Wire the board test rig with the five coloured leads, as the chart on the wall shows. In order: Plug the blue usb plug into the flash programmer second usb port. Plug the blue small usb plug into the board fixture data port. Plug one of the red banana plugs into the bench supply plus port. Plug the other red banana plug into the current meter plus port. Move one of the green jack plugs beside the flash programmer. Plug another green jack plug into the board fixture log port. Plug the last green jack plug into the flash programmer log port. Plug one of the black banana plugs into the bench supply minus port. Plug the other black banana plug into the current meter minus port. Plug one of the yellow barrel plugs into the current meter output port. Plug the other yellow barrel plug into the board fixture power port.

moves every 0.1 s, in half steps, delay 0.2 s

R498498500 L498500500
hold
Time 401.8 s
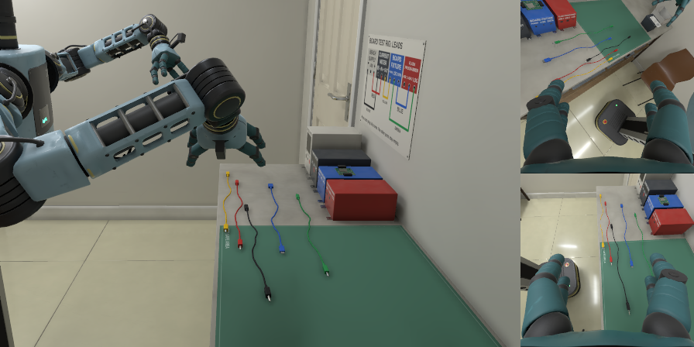C518 R484555456503564576600497499111t519434631i519566631m481566631r481434631e415547390 L440542588541566437443464426112t519566631i519434631m481434631r481566631e348536631

hold
hold
hold
L496498499
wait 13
L498498498498500500500
L504494490492496499500
L510486475480492501500
L520474457465486500500
L529458440447480503500
L539442428430472508500e506510501
L546426423410466517500e512510500
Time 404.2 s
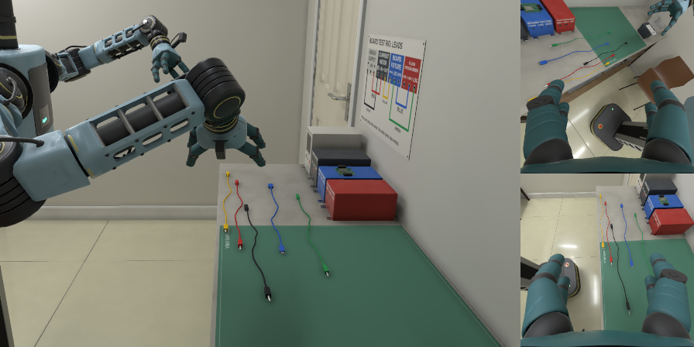C518 R484555456503564576600497499111t519434631i519566631m481566631r481434631e415547390 L442540584543561433446458427112t519566631i519434631m481434631r481566631e348536631

L553412426390460526500e510510500
L559402439372456537500e510514500
L566402461356452548500e513516498
L575414491343450562500e513518498
L582440520333448577500
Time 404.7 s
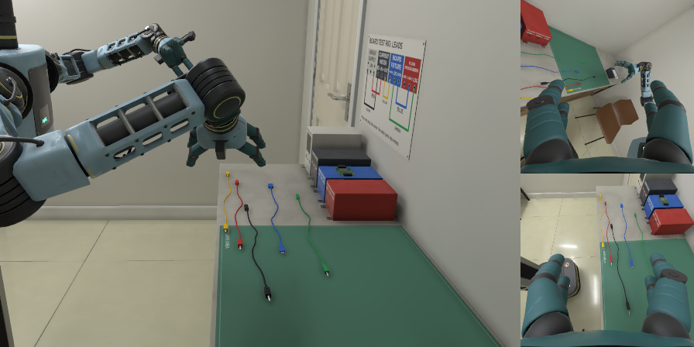C518 R484555456503564576600497499111t519434631i519566631m481566631r481434631e415547390 L451525570555522419468416456112t519566631i519434631m481434631r481566631e350539631

L587478550324446589500
L585526572316444600500
L574578586313440608500e517522497
L553628590310436615500e517516497
L524670585309430619500e514508498
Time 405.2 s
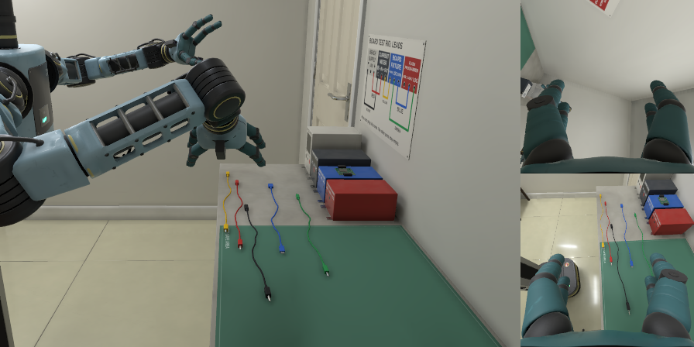C518 R484555456503564576600497499111t519434631i519566631m481566631r481434631e415547390 L468513573582478447516420558112t519566631i519434631m481434631r481566631e353542630

L483696572311420620500e512500500
L440706553321410617500e510496500
L403698532339402612500e508492501
L374676513364400606500e508490501
L358644500390402599500e508490501
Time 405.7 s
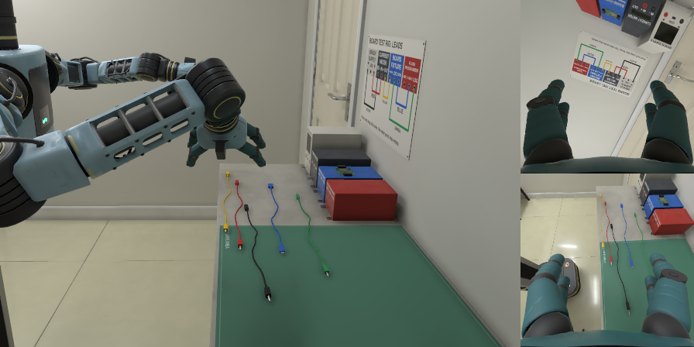C518 R484555456503564576600497499111t519434631i519566631m481566631r481434631e415547390 L473544590597522499490544589112t519566631i519434631m481434631r481566631e355543630

L351612491415408591500e506490503
L356584487437416581500e506492503
L370558488456428567500
L392540489470444556500
L420524492481460541500
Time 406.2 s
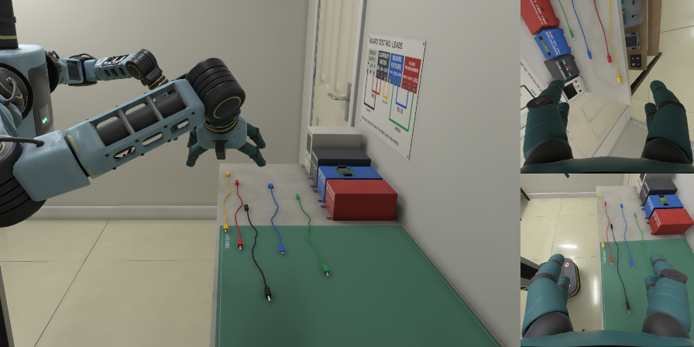C518 R484555456503564577600497499111t519434631i519566631m481566631r481434631e415547390 L447573591558581510418556512112t519566631i519434631m481434631r481566631e355541630

L448512495489476527500
L472504497495486515500
hold
L494500501
hold
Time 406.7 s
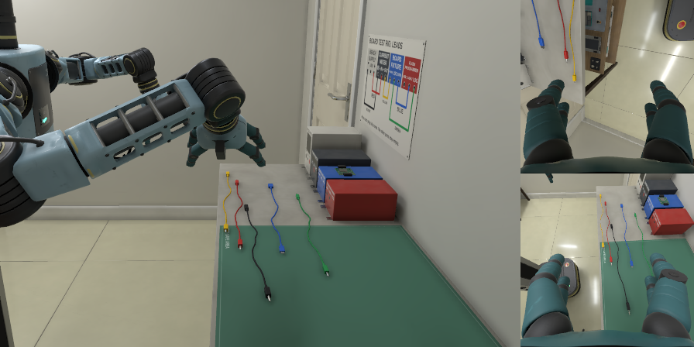C518 R484555456503564576600497499111t519434631i519566631m481566631r481434631e415547390 L432579590532594510407533483112t519566631i519434631m481434631r481566631e355540630

hold
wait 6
R496498510504502503500
R496494526512506510500
R495486552523512520500e505508505
R493476576535518532500e509510508
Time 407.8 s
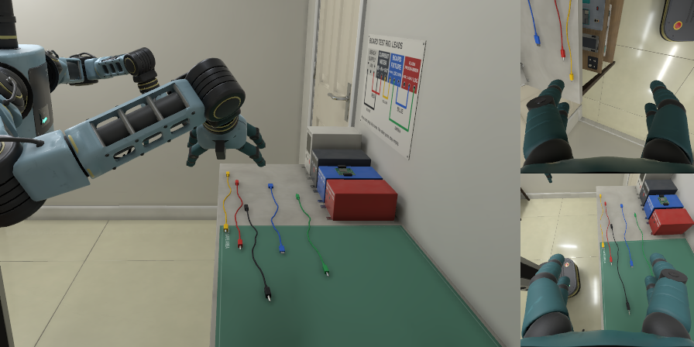C518 R484555456503564577600497499111t519434631i519566631m481566631r481434631e415547390 L431579590529595510407531481112t519566631i519434631m481434631r481566631e355540630

R491464600546526549500e510512510
R488454618559530569500e516516515
R487442632569534591500e515520517
R488434638575536617500e519526521
R495430637581536642500e520526524
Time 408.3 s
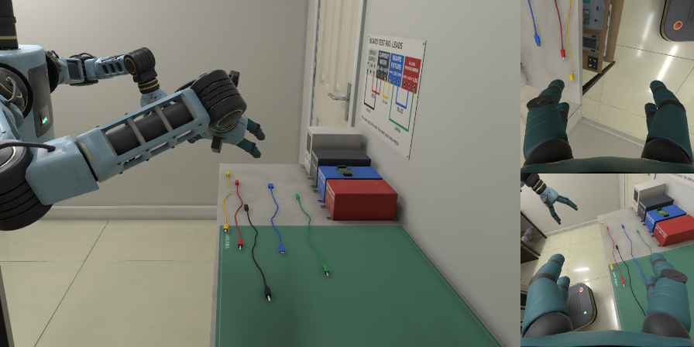C518 R483550472500545589597523488111t519434631i519566631m481566631r481434631e417549392 L431579590530595510407531481112t519566631i519434631m481434631r481566631e355541630

R503434633582534670500e522528526
R515450622582530697500e522528528
R527482614580524721500e523530532 L496498499
R535520605575520738500
R536554598569518747500
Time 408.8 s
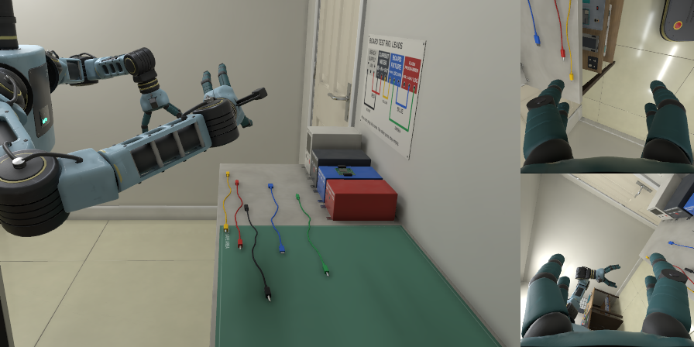C518 R484536499506494600532595504111t519434631i519566631m481566631r481434631e422553396 L431579590529595511407531481112t519566631i519434631m481434631r481566631e355541630

R532574587565518747500
R524578575562524738500e534512540
R508576562559530725500e537504543
R487574551554536714500e539496543
R463578540546544703500e539488543
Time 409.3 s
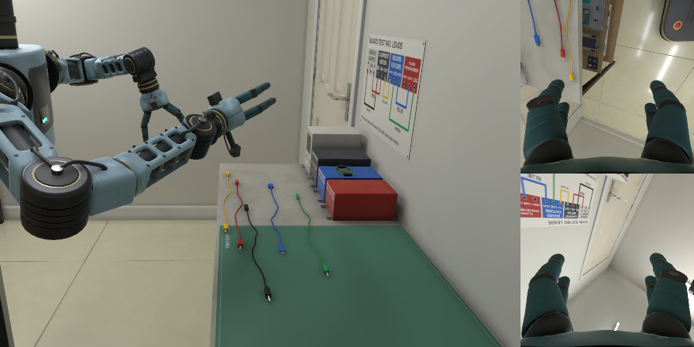C518 R492543517544487589414520546111t519434631i519566631m481566631r481434631e427558404 L431579590529595511407531481112t519566631i519434631m481434631r481566631e355540630

R438584530536550689500e539484545
R414588518525558675500e539480545
R396586502513564659500e537480545 L498500500
R385582486500568642500e535476543
R381572471489568624500e532478540
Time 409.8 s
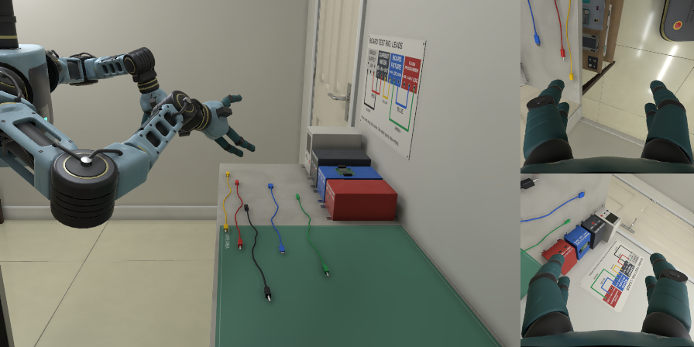C518 R486560525556534575485415551111t519434631i519566631m481566631r481434631e434557412 L431579590529595510407531481112t519566631i519434631m481434631r481566631e355540630

R382560457480568606500e528480537
R389548448475566587500e524480535
R402536445470560568500e522480534
R416526443469554551500e519480530
R434518448471546538500e516484525
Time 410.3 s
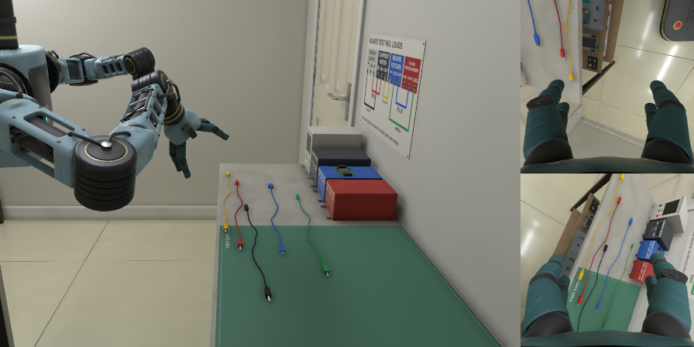C518 R463575520537578550572442538111t519434631i519566631m481566631r481434631e440553419 L431579590529595510407531481112t519566631i519434631m481434631r481566631e355540630

R449512455475536528500e512486522
R463506465480526519500
R477502478488516510500
hold
hold
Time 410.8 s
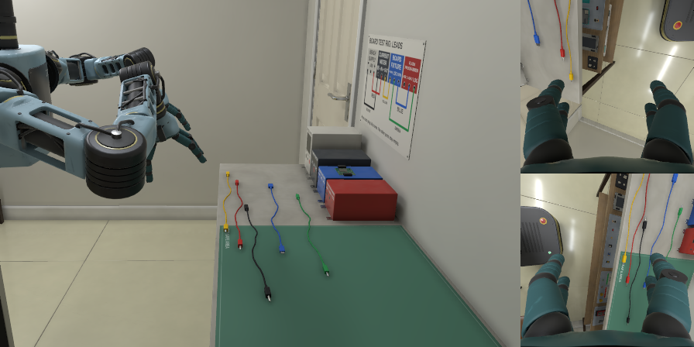C518 R450579510525593525593469520111t519434631i519566631m481566631r481434631e443550423 L431579590529595510407531481112t519566631i519434631m481434631r481566631e355540630

hold
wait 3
R498498498
R497498495
hold
hold
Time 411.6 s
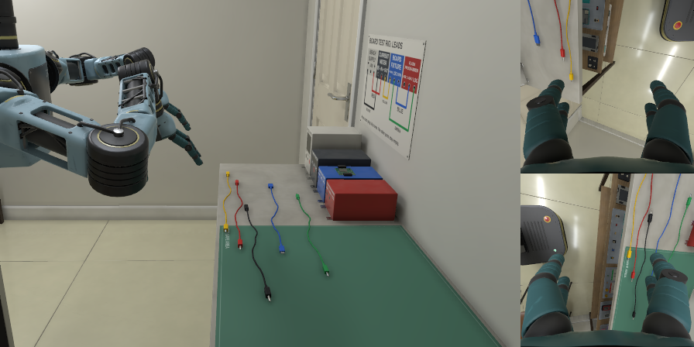C518 R449579509524594522594472518111t519434631i519566631m481566631r481434631e443550424 L431579590530595510407531481112t519566631i519434631m481434631r481566631e355540630

hold
hold
B504500498
B513499495
B523497490
R506502499500500502500 B533496486
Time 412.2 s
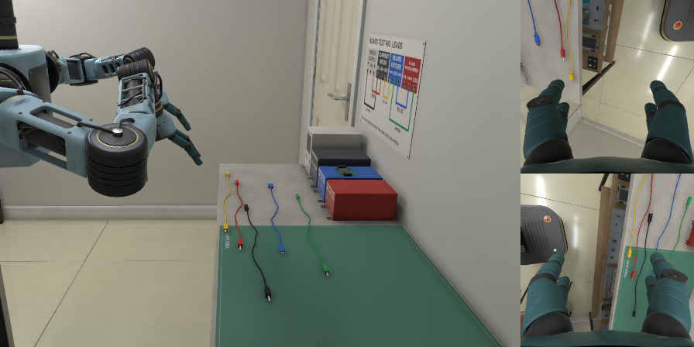C518 R448579508525594522594471517111t519434631i519566631m481566631r481434631e443550424 L431579590530595510407531481112t519566631i519434631m481434631r481566631e356540631

B542496482
B549495479
B554494477
B556493476
R498500498 B556493475
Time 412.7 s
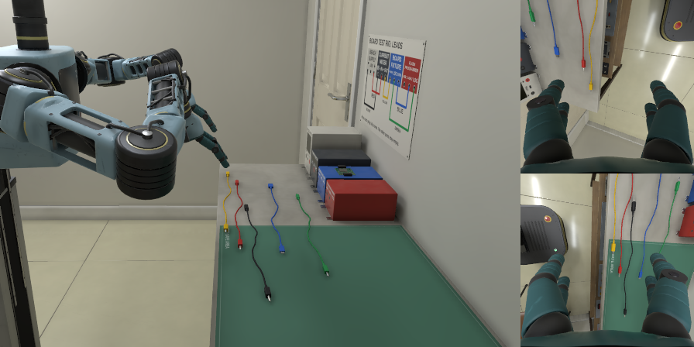C518 R467579505525595520595472512111t519434631i519566631m481566631r481434631e457550421 L455579588530595509406531486112t519566631i519434631m481434631r481566631e382541632

B555494476
B551495478
B545495481
B537496484
B527497488
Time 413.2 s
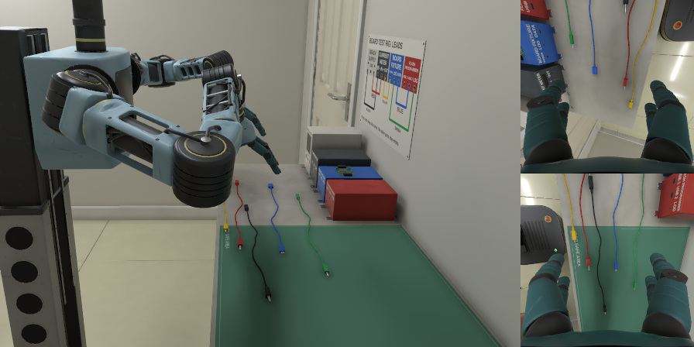C518 R494579499527595518596472505111t519434631i519566631m481566631r481434631e479550415 L488579582531595506405531494112t519566631i519434631m481434631r481566631e422540632

B517498493
hold
hold
R496500500t500501500i500499500m500499500r500501500 L496500500t500499500i500501500m500501500r500499500 B500500500
R504514500498500502500t500512500i500488500m500488500r500512500 L504514500500500504500t500488500i500512500m500512500r500488500
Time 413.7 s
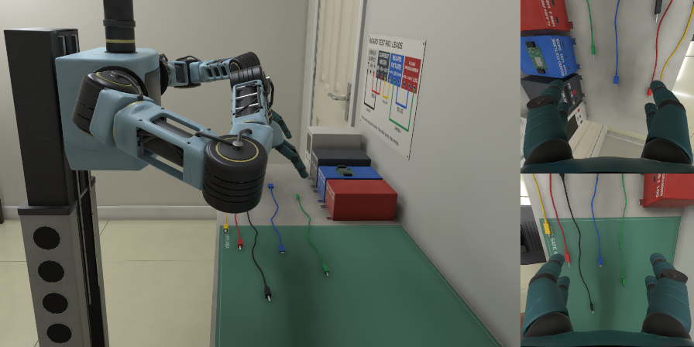C518 R509579494527595517596472500111t519434631i519566631m481566631r481434631e489550412 L507579577531595505405531498112t519566631i519434631m481434631r481566631e439540631

R514532500496500506500 L512532498498500508500
R516548500494500510500t500511500i500489500m500489500r500511500 L516546498498500512500t500489500i500511500m500511500r500489500
R516556500492500512500t500511499i500490499m500489499r500510499 L514554500498500512500t500489500i500511500m500511500r500490500
R514558500492500512500t500511497i500489499m500489499r500511499 L514558500498500514500t500489497i500511499m500511499r500489499
R516562500490500512500t500511491i500489494m500489494r500511494 L514562500498500514500t500489492i500511495m500511495r500489495
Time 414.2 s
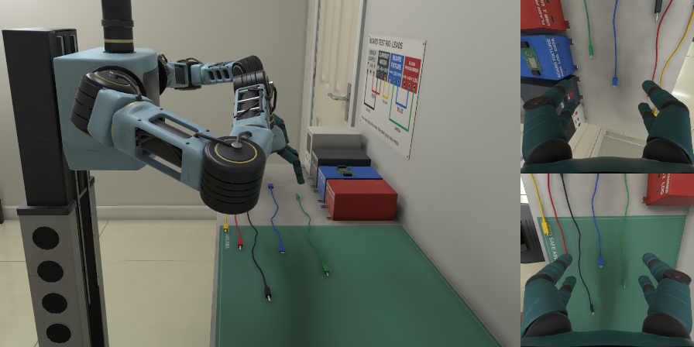C518 R511583494525596515597475501092t519446631i519555631m481555631r481445631e489551413 L508583578528596504404528498092t519554631i519445631m481445631r481555631e441542630

R516562500492500512500t500517483i500487487m500487487r500513487 L516562500498500514500t500485484i500512488m500512488r500489488
R516564500492500514500t500515484i500484483m500484483r500516483 L516562500498500514500t500485484i500516483m500516483r500484483
R514562500492498514500t500511488i500486485m500486485r500514485 L514562500496500516500t500488488i500514485m500514485r500486485
R512562502490498514500t500508493i500490489m500490489r500510489 L510564500496500516500t500491492i500510488m500510488r500489488
R508564500490500514500t500508496i500492493m500492493r500508493 L508564500496500518500t500492496i500508493m500508493r500492493
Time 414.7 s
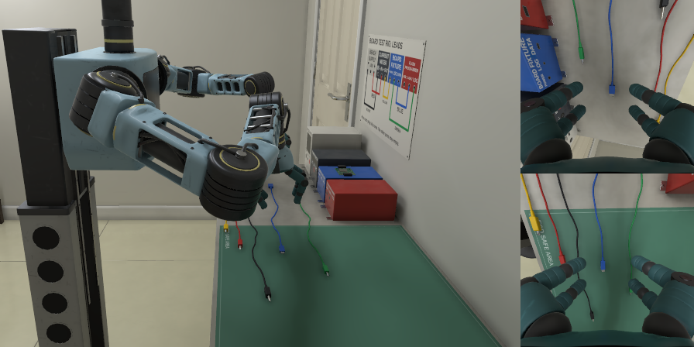C518 R514595495516598510599484502050t519469616i519536621m481535621r481464621e489555416 L511595578518598503402518497052t519532617i519464622m481464622r481537622e446548628

R506564500490500516500t500510498i500492496m500492496r500508496 L504564500498500518500t500491498i500508496m500508496r500492496
R504560500490500516500t500505499i500490498m500490498r500510498 L502560498498500518500t500494499i500509498m500509498r500491498
R502554500490500516500t500505500i500495499m500495499r500505499 L500552498498500516500i500504499m500504499r500494499
R498538498i500495500m500495500r500505500 L500536498t500495497i500507496m500507496r500496496
Rt500504498i500495497m500496497r500505497 L500518498498500506500t500498500i500504500m500504500r500496500
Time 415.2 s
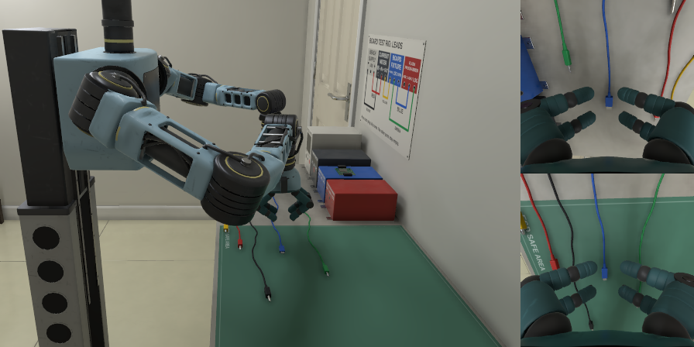C518 R516608495505600503600495503022t519482609i519521609m481521609r481479609e490559420 L513608578505600501400505497023t519518609i519479610m481479610r481521610e450554625

R498506498t500501500i500498500m500498500r500502500 Lt500496498i500507496m500507496r500493496
Rt500499501 Lt500501501i500501501m500501501r500498501
Lt500501501
Ri500500501m500500501r500500501
hold
